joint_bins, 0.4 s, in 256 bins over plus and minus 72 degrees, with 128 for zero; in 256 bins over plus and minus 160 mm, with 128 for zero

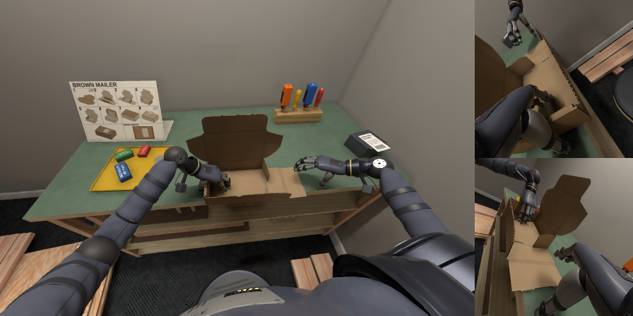R joints -19 49 23 99 107 -66 -64, 417 -384 939, 21 36 -91, 63 66 40, 96, tips 15 -12 123, 21 104 125, 4 107 126, -13 107 122, -28 104 102. L joints 38 16 -45 90 64 -83 -48, 474 2 898, 1 4 -100, 9 99 4, 89, tips 15 2 125, 21 -98 126, 5 -106 124, -13 -98 122, -28 -99 105. Torso joints 767. Base. Head -13 49. Camera 123 -17 1476, 64 -15 -75, -23 -97 0

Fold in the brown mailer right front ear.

135 127 124 119 135 110 93 255 128 128 128 128 128 128 128 128 128 128 128 128 128 128 128 128 128 128 128 128 128 128 198 128 128 128 128 128 128 128 128 128 128 128 128 128 128 128 128 128 128 128 128 128
